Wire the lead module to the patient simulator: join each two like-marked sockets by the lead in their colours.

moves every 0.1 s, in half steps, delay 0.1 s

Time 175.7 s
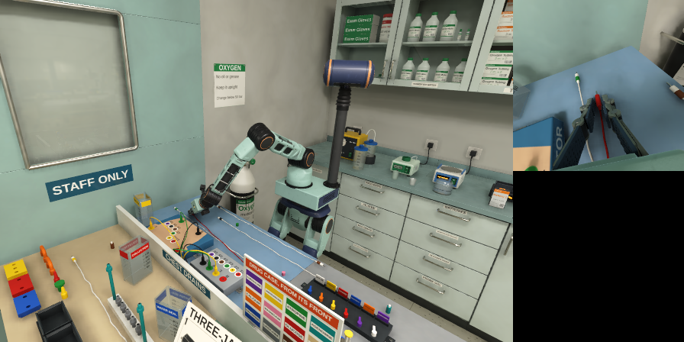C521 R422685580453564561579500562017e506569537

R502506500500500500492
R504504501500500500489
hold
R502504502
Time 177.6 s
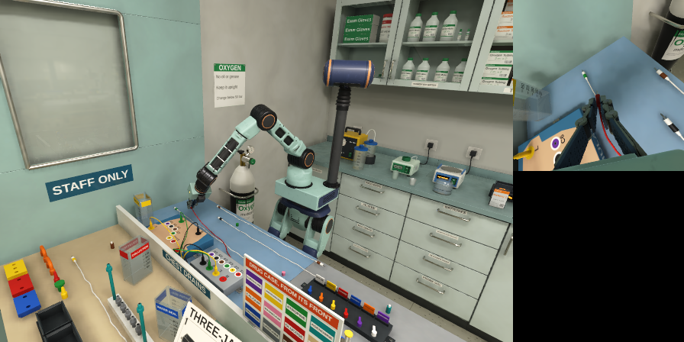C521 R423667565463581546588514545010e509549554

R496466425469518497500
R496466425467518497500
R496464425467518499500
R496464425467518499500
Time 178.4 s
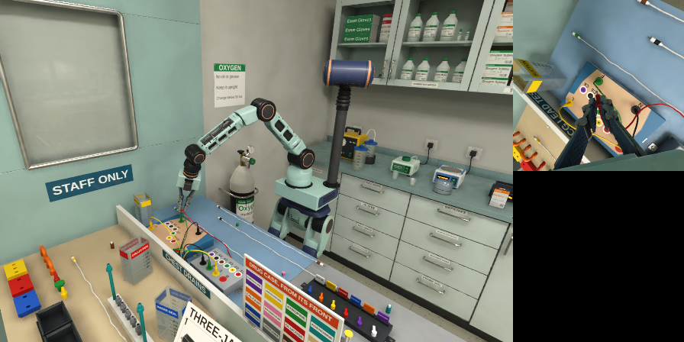C521 R421651532474596512596525508010e508545563

R495464423467518499500
R496464425467518499500
R496464425467518499500
R498468429467518499500
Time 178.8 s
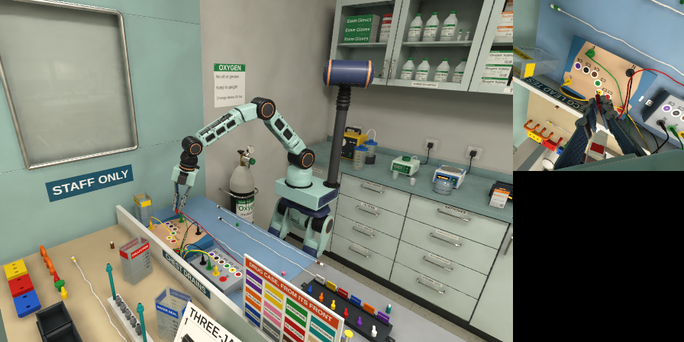C521 R421644517475597494597524491010e507544565

R502478434469518499500
R508494445469518499500
R515512458467516499500
R523534472467516499500
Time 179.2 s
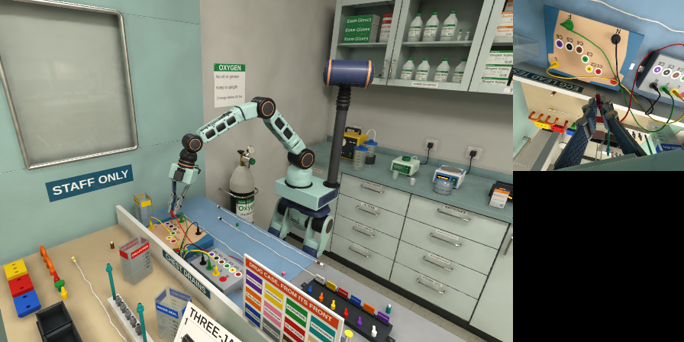C521 R422640501474592472594518470010e508542568

R528550486469518499500
R525564490469518499500
R519568494469516499500
R510568492473512498500
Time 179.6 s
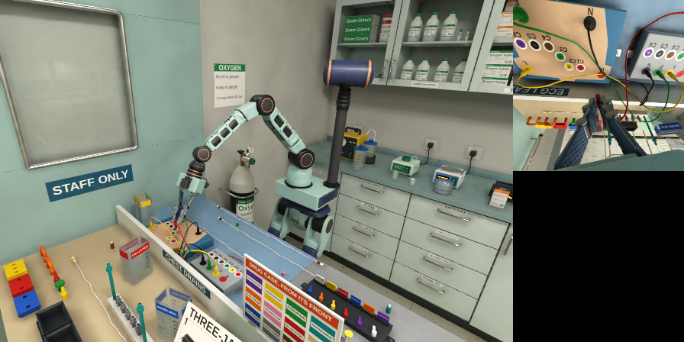C521 R427651498469584455589508455010e504543575

R502564491479510499500
R496550491485508499500
R496538493490506500500
R497524495
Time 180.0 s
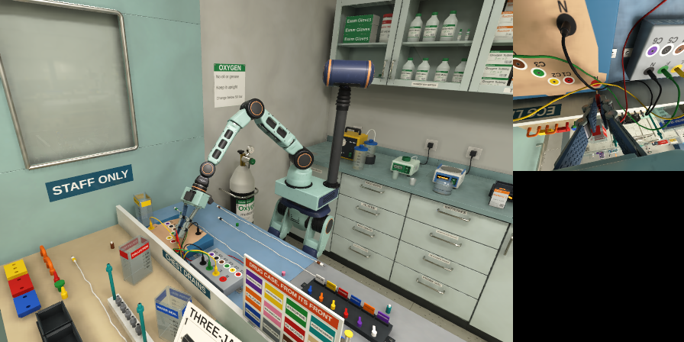C521 R427663496466578447585501448010e495549582

R499514496
hold
R500502500
hold
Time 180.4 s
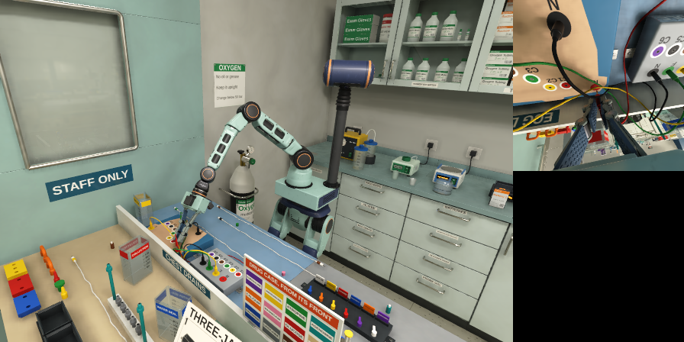C521 R427667495465576446585500447010e492553583

hold
R500504502
R503508503
R502512502
R500512500
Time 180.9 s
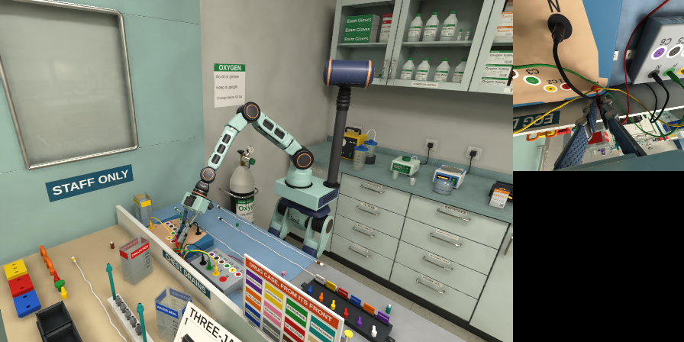C521 R427668496465576446585500447010e491553583

R498514500
R500512500
R500508500
hold
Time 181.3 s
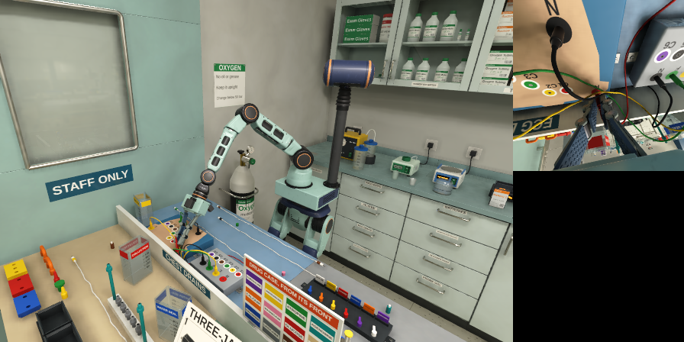C521 R427670496465576445585500447010e490555584

hold
hold
R500512500
R500522500
